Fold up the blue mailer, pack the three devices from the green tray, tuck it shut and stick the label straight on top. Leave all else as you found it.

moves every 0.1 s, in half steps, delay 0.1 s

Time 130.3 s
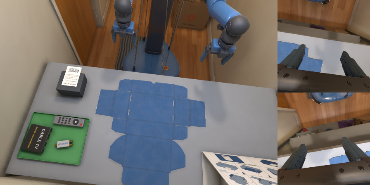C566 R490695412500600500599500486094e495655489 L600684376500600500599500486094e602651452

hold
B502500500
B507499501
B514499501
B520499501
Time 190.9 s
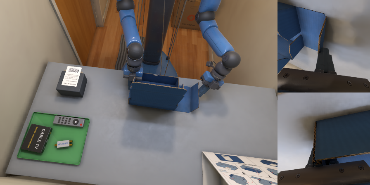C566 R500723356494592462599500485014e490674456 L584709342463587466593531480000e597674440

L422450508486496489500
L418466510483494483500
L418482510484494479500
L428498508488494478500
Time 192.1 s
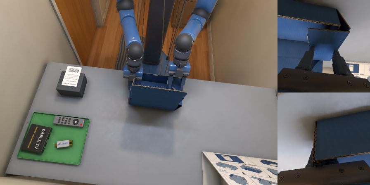C566 R500723356494592462599500485014e490674456 L557701347499586450599493487068e593674443

L517504494
L511504494
hold
hold
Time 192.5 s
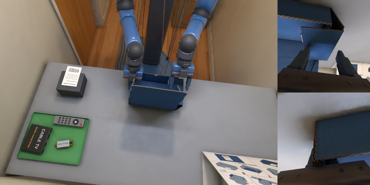C566 R500723356494592462599500485014e490674456 L559701346499586450599493486068e593674444

hold
hold
hold
L499502499
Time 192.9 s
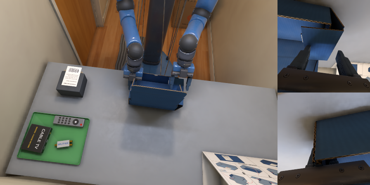C566 R500723356494592462599500485014e490674456 L559701346499586450599493486068e593674444

hold
hold
hold
L499510499502502513500
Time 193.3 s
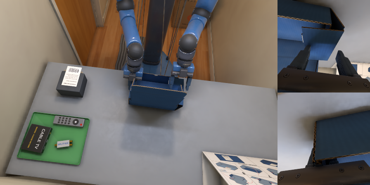C566 R500723356494592462599500485014e490674456 L559701346499586450599493486068e593674444

L499518499503506525500
L501520499505506530500
L499518499505506527486
L492516500502502510500
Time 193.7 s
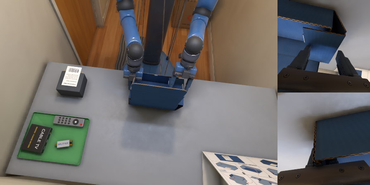C566 R500723356494592462599500485014e490674456 L559705347479586453597514482068e595674448

L486512500498498493484
L487524499498496482500
L493538496500494477500
L494544497504496484496
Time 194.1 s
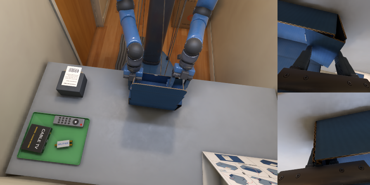C566 R500723356494592462599500485014e490674456 L556709347490586451599503485053e595674447

L497552497510498493483
L499548496513500496500
L497542497513502498490
L500534497508500500490
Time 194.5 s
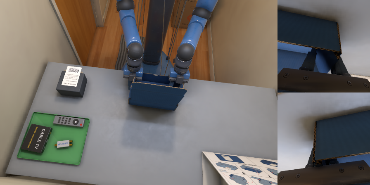C566 R500723356494592462599500485014e490674456 L557717347494590457599500486034e593674444

L503528497506500500490
L507522496503500500469
L507516496
L504510496
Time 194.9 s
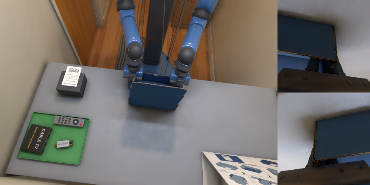C566 R500723356494592462599500485014e490674456 L559720347494591459599500486016e593674444

L504510496
hold
hold
hold
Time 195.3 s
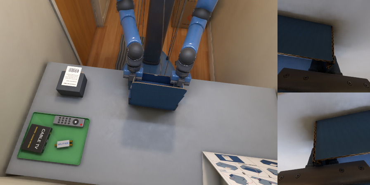C566 R500723356494592462599500485014e490674456 L559720347494591459599500486014e593674444

hold
hold
R500516497494500500514 L501510496501500499508
R501510496494500500511 L500518497
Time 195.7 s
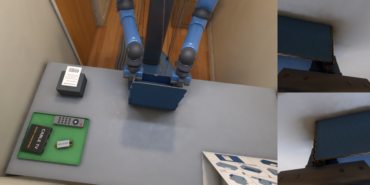C566 R500723356494592462599500485014e490674456 L559721347494591459599500486013e593674444

R501504496 L497526497
L497536497
L497544497
L497544497501502501508
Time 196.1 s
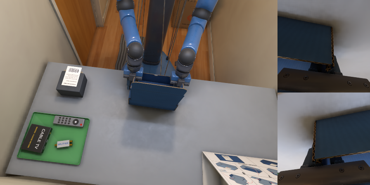C566 R500722356494592461599500485025e490674456 L560722347495592460599500486014e593674443

L497544494499500501508
R499508496 L497544494496500501500
L498542493
hold
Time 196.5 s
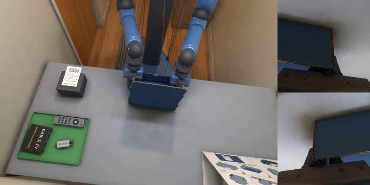C566 R500722356494592460599500485025e490674457 L559723347494592462599500486014e593674442

hold
hold
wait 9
R498506493497500500476 L498522493494500500490
R498504487497498500500 L498504487
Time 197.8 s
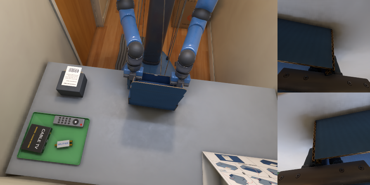C566 R500722356494591460599500485025e490674457 L559723347495593462599500486015e593674442

R495504462 L494502463
R490506435500498500500 L491504438494498500500
R490506424500496500500 L490506429496496501500
R492506428 L490506432496498501493
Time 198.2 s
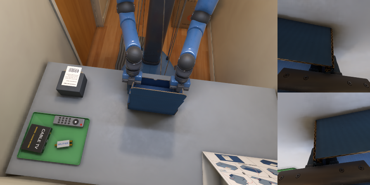C566 R498722345494591460599500487014e491673447 L558722337495592461599500487013e590673434

R496506455 L492506456496500501493
R500506483 L495506482496500501493
hold
hold
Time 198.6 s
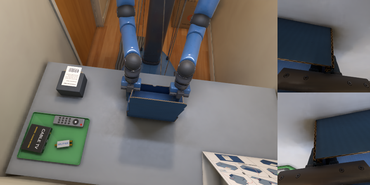C566 R498722339494591460599501488014e492672442 L557722332495592461599500488013e588671429

hold
hold
hold
R501504499499500499514 L499506496496500501514
R501506499499500499513 L499506496496500501513
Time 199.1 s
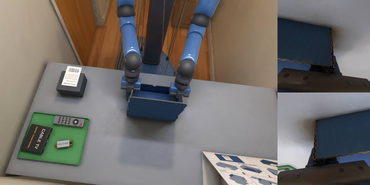C566 R498722339495591460599500487014e492671442 L557722332495592461599500488013e588671429

hold
hold
hold
R500504497
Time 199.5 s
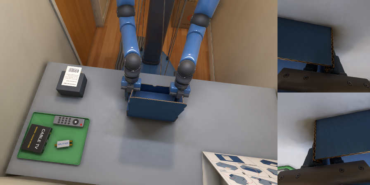C566 R498722339495591460599500488027e492671442 L557722332494592460599501487027e588671430

R500486497494500500504 L501486499493500502503
R500452497487500502500 L501446499483500500500
R500424500483500503500 L501412499480500500500
R499414504487500502500 L501398501487500502500
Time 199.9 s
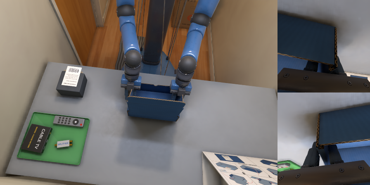C566 R498710339494588452599500488029e491672445 L557708332494587452599500487030e590672433

R500422508489500500500 L523416508490500502500
R503436520487500502500 L558450515490500502500
R508456538483500503500 L584478520487500502500
R508474555476502505500 L597486521484498502500
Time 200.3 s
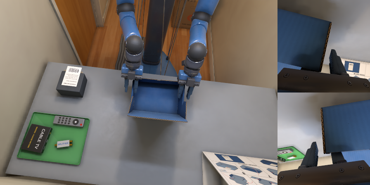C566 R501698343495583444599498489038e491673452 L566699335492584446599501487038e593673440

R497488552477502506500 L611490524483498500500
R478498531 L623492522483496500500
R499500499500500500493 L494500500500500500500
R494506492 L453502485
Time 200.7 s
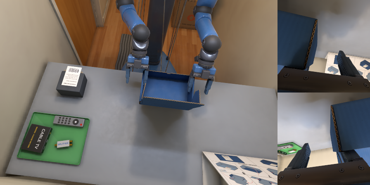C566 R505695350492576436599499486062e490674460 L576697339492579439599500486062e596674449

hold
hold
hold
hold
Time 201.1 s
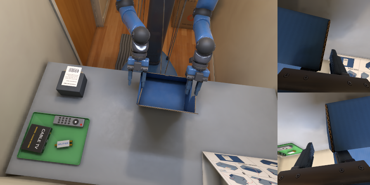C566 R506696348494577436599497487054e490674459 L572697338490580440599501485034e595674447

hold
R487502502501500501506
R487504499 L510502496500500500506
hold
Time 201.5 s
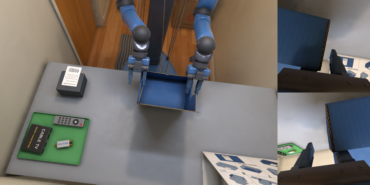C566 R506695348494577437599497487055e490674459 L573697338490580441599501485034e595674447

hold
hold
hold
hold
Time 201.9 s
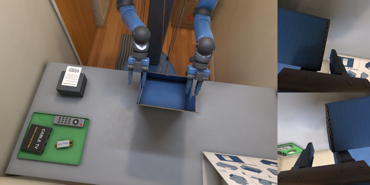C566 R506695348494577436599497487055e490674459 L573697338490580441599501485034e595674447

hold
hold
R474512495490498504490 L497514492489498503500
R460522486477496506500 L484526485477496506500
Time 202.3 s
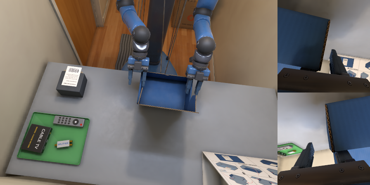C566 R504697347493573432599498488055e490674461 L571699337490576436599502486035e596674449

R456526485473496507500 L479530485472496506500
R455526487472496509500 L479530488472496506500
R455530487473496510480 L480534486473498507500
R456532485476496507500 L481536485476498507500
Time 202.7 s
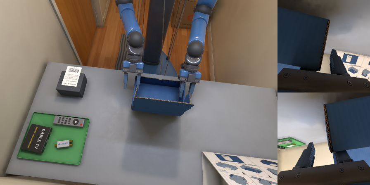C566 R498702343492559420600500490039e488674469 L563705334488563423599504488038e598674455

R457532489486498506500 L491534486486498503490
R465530493 L500532489496500501492
R475524498 L510524493
R479518502 L514518497
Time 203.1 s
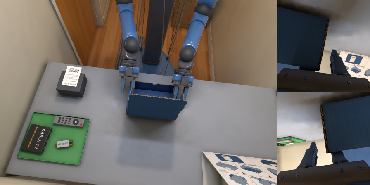C566 R494707341492554416600501491038e488674469 L559711332488557419599504488037e598674454

R482514505 L517514500
R483514506 L518512498
L518510498
hold
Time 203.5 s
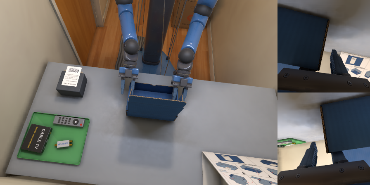C566 R494709341492553416600501490037e488674469 L559713332488557419599505488037e597674453

hold
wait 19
R482506505501498504519 L517504500500500500519
hold
hold
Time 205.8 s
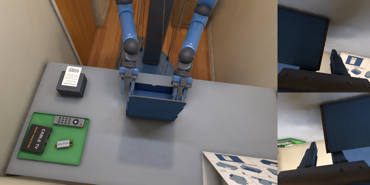C566 R494709341492553416600501491038e488674469 L559713332488557419599504488037e597674453

hold
hold
hold
R500500500
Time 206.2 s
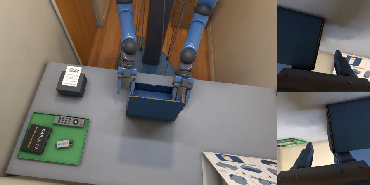C566 R492709341491554416600502491057e488674470 L561713332488557419599505488057e598674454

R508496500500500500500 L496496501
R520490500 L489492503
R518490498 L486492503
R510496498 L493496502
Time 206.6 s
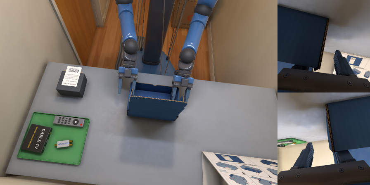C566 R494708341491554416600502491056e488674470 L560712332488557419599505488056e598674454

hold
L500500500
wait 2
R500498500
R500496503 L501498501
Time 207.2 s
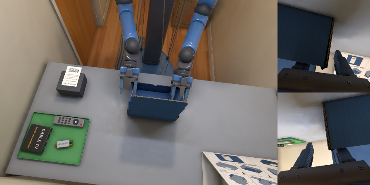C566 R495708341491554416600502491056e488674469 L559712332488557419599505488056e598674454

hold
hold
hold
hold
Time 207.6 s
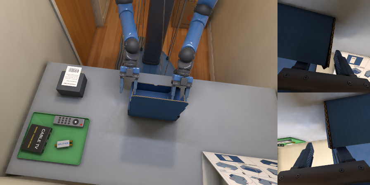C566 R495708341491554416600502491056e488674470 L559711333488557419599505488056e598674454

R503476506513502498500 L497464509507500498500
R507456513523504497500 L500430517514500497500
R512454520525504497500 L526434519515502496500
R513462527527504495500 L557454516517502494500
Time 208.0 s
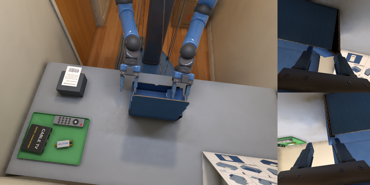C566 R496702343491563423599502489056e489674467 L560702335488563423599504488056e598674454

R516470535527504495500 L581472514517502494500
R518482542524502495500 L595486514517502494500
R512492528514502497500 L598492514517500494500
L591492513515500496500
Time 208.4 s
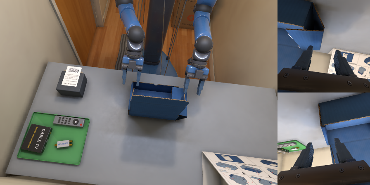C566 R500696351491576436599500487056e489674464 L581697339490574433599501487056e597674455

R500498500503500500500 L557494508511500497500
hold
hold
hold
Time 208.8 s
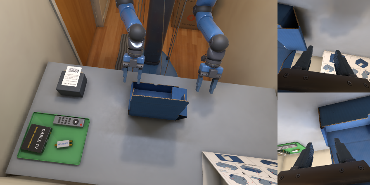C566 R500696351491577436599500487056e489674463 L588696340491577437599501487056e596674453

R501510473513500498478 L463498492506498497520
R501522448524498495500 L426496484511498494500
R499538446524498495500 L413502480515498493500
R499554460520500497482 L416508477517496494500
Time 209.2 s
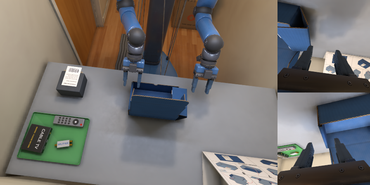C566 R500701343494585447599500488035e491673450 L575696337495582442599498488074e595674445

R500566483513500498500 L428518477514498494500
R501572499508500500500 L443524481513498496500
R500570506511500500500 L469514492
R501560504513500498470
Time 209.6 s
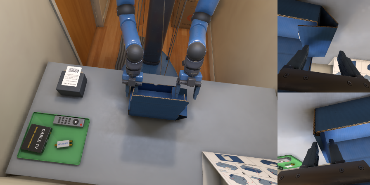C566 R499717340495590456599500488030e492672445 L563700333499586450599495490076e590672434

R501536501510500498500 L501500501
R501514499
R500510500
hold
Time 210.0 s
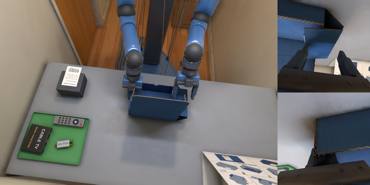C566 R500721341495591459599500488014e492672443 L563700334499586450599495490076e590672434

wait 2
L500500497
L500502494
hold
L500500497
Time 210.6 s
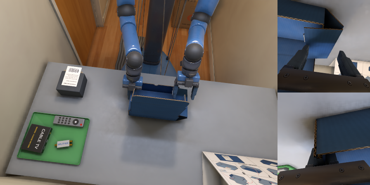C566 R500721341495591459599500488014e492672443 L563700333499586450599495490076e590672434

hold
hold
L500512497503506514500
L500524494505510527500
L500528494505510532500
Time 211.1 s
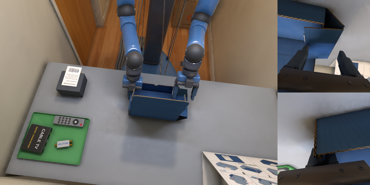C566 R500721341495591459599500488014e492672443 L563702333491587451599503487076e592673435

L496524496505510530482
L476512502502504510500
L456504505498498490478
L465504502498496487500
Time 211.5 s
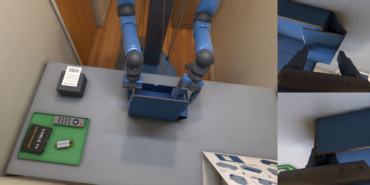C566 R500721341495591459599500488014e492672443 L558705333479586453597515483062e592673435

L486506497498496487490
L497522500498496482500
L499536499498494479500
L496544499503496486500
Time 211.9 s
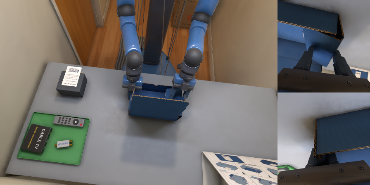C566 R500721341495591459599500488014e492672443 L556709333491587451599502487052e590673435

L494546500510500493484
L497546497513500498500
L499542499514500500478
L501534499
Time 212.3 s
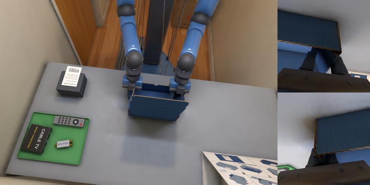C566 R500721341495591459599500488014e492672443 L557717333495590456599499488033e589672431

L499528499506502500473
L501516499
L500512500
L504512499
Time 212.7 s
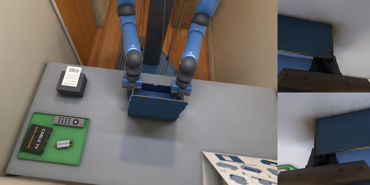C566 R499721341495591459599500487014e492672443 L559720333495591459599500487013e589672431

L506512497
hold
hold
L504512499501500501500
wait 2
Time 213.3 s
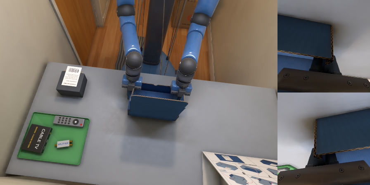C566 R499721341495591459599500487014e492672443 L559720333495591459599500487013e589672431

R500504500500500500527 L501518499501500501508
R499500499 L499524499
R499500499 L501532499
L501532499501500499508
L500532500
